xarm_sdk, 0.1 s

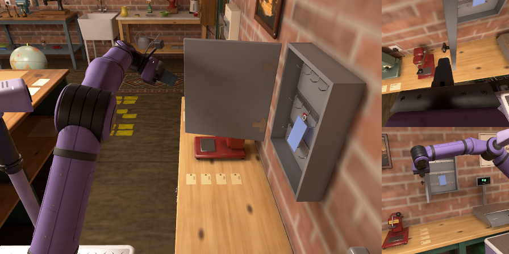R 473 622 506, 88 -5 -48, -5 -100 2, 0. Camera 531 -262 889, 1 84 -55, 100 -1 0
arm.set_servo_cartesian([472.9, 622.2, 506.4, 177.8, -61.5, -1.0])
arm.set_gripper_position(0)

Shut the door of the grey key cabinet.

arm.set_servo_cartesian([481.3, 645.5, 506.0, 178.1, -61.8, -1.0])
arm.set_gripper_position(2)
